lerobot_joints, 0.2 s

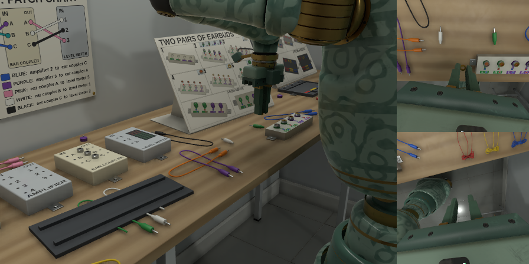R joints 129 100 -108 134 138 -125 64, 308 -415 193, 1 1 -100, 26 -97 -1, 25. L joints 107 29 -112 129 109 -86 127, 347 97 93, 0 1 -100, 3 -100 -1, 14. Torso joints 286. Base. Camera -366 832 405, 76 -55 -35, -59 -81 0
{"right_j1.pos": 129.0, "right_j2.pos": 100.5, "right_j3.pos": -108.2, "right_j4.pos": 134.0, "right_j5.pos": 138.3, "right_j6.pos": -125.5, "right_j7.pos": 64.0, "right_grip.pos": 22, "left_j1.pos": 107.4, "left_j2.pos": 28.7, "left_j3.pos": -111.5, "left_j4.pos": 128.9, "left_j5.pos": 109.5, "left_j6.pos": -86.4, "left_j7.pos": 126.8, "left_grip.pos": 12, "t1.pos": 286.4, "forward.pos": 0.0, "left.pos": 0.0, "turn_left.pos": 0.0}

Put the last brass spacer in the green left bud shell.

{"right_j1.pos": 129.0, "right_j2.pos": 100.5, "right_j3.pos": -108.2, "right_j4.pos": 134.0, "right_j5.pos": 138.3, "right_j6.pos": -125.4, "right_j7.pos": 63.9, "right_grip.pos": 22, "left_j1.pos": 105.4, "left_j2.pos": 19.3, "left_j3.pos": -110.4, "left_j4.pos": 121.9, "left_j5.pos": 110.1, "left_j6.pos": -85.3, "left_j7.pos": 127.9, "left_grip.pos": 11, "t1.pos": 286.4, "forward.pos": 0.0, "left.pos": 0.1, "turn_left.pos": 0.0}
